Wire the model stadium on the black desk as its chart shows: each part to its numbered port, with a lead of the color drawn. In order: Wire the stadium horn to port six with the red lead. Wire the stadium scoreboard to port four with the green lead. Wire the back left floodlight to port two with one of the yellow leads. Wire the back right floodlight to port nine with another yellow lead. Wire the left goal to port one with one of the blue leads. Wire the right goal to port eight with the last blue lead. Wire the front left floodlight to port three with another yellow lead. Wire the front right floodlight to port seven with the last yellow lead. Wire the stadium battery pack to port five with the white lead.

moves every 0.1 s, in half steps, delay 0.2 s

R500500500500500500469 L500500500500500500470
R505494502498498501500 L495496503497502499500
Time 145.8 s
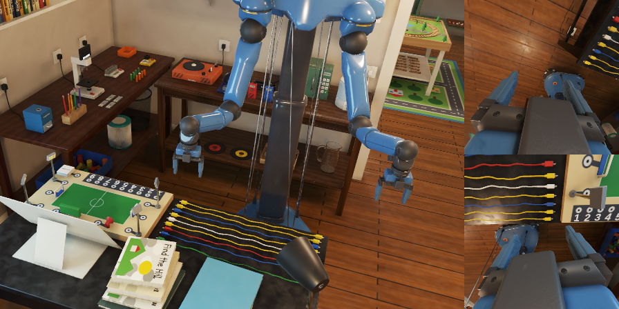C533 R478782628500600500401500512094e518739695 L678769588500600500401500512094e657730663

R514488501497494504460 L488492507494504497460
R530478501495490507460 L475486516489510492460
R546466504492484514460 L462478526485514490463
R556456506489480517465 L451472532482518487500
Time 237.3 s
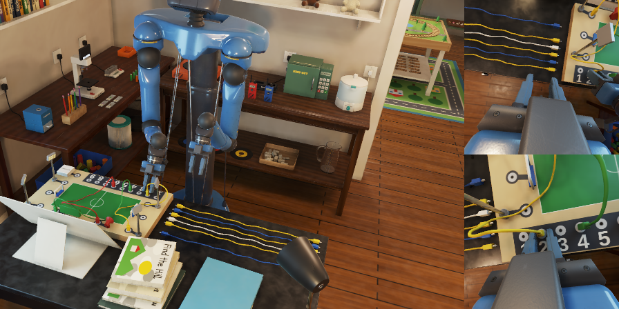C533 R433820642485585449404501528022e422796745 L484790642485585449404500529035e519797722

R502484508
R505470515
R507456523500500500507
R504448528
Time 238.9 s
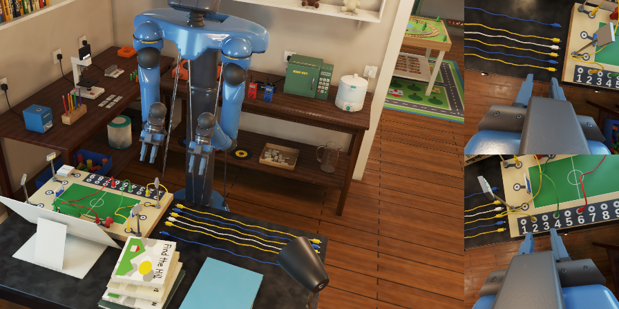C533 R429791658485584447404501529035e422796745 L485790642485585449404500529035e519797722

B499509500
B498516500
L504500501 B497522501
B497529501
B496534500
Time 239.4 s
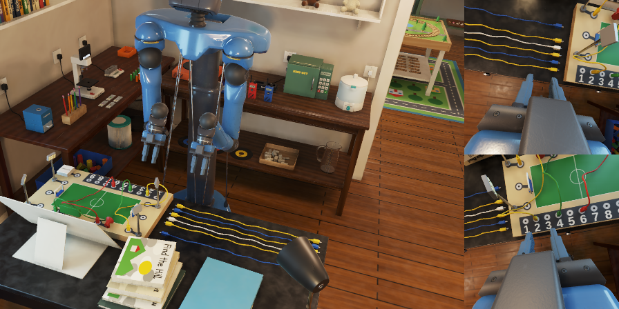C533 R434791658485584447404501529035e428796744 L489790641485585449404501529035e525797721

B496539500
B495543501
B495548501
R502500499 B494551500
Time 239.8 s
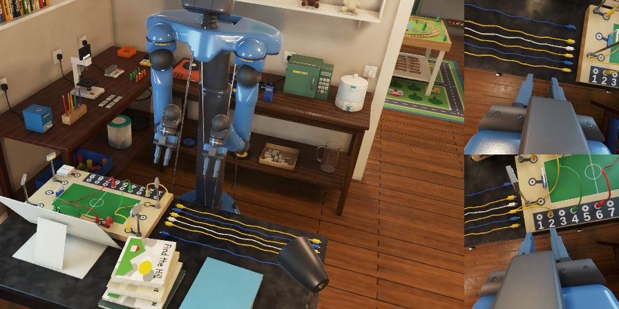C533 R450790655485584447404501528035e445796741 L505790638485585449404501528035e542797718

B494554500
B494556501
B494557501
B494557501
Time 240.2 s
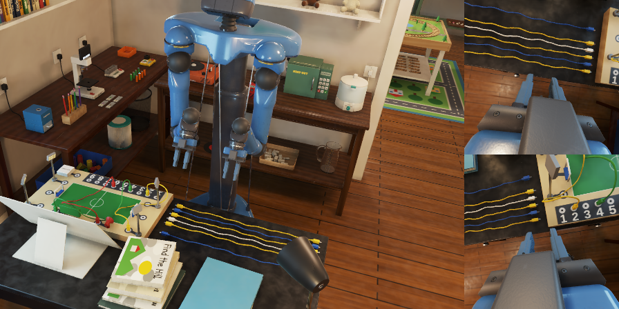C533 R473791650485584447404501528035e468796737 L528790634485585449404500528035e565797714

B494557501
B494556500
B494554500
B494552501
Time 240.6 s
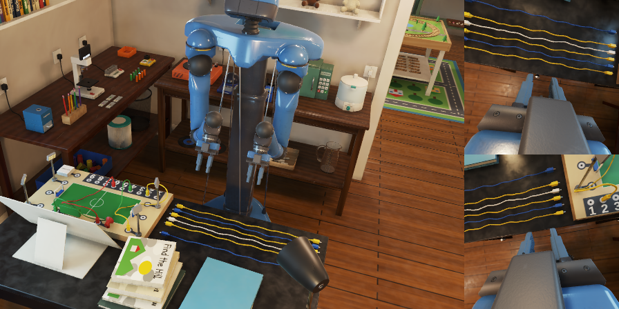C533 R498791646485584447404501528035e493796732 L553790629485585449404500528035e590797709

B494549501
B495545500
B496540500
B496535501
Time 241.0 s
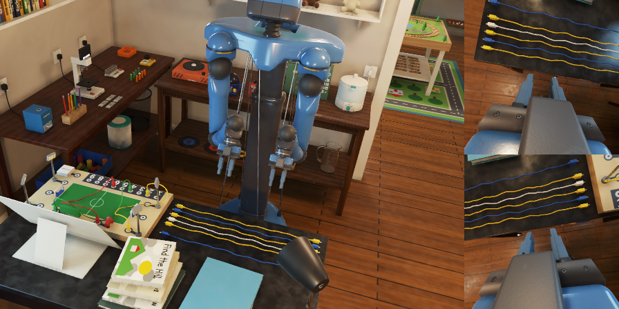C533 R521791642485584447404501528035e515796728 L576790626485585449404500528035e612797706

B496529501
B497524500
B498518500
B499511500
